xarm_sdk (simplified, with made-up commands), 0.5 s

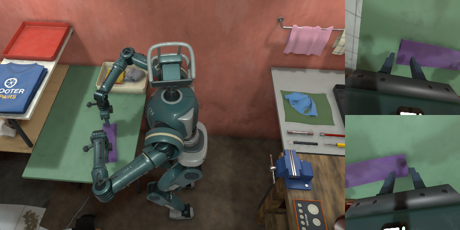R 430 -108 860, -1 5 -100, 21 -98 -5, 42. L 383 134 861, 2 -5 -100, 19 -98 5, 42. Base. Camera -60 918 2274, 6 -61 -79, -100 -8 -1
right.set_servo_cartesian([429.6, -108.4, 859.8, -177.2, 0.1, 12.1])
right.set_gripper_position(327)
left.set_servo_cartesian([382.9, 134.3, 861.4, 176.9, -0.3, 10.8])
left.set_gripper_position(322)
base.move(0.0, 0.0, 0.0)

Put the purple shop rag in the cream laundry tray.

right.set_servo_cartesian([429.7, -108.4, 847.1, -177.0, 0.2, 11.6])
left.set_servo_cartesian([382.8, 133.1, 847.8, 176.8, -0.3, 11.6])
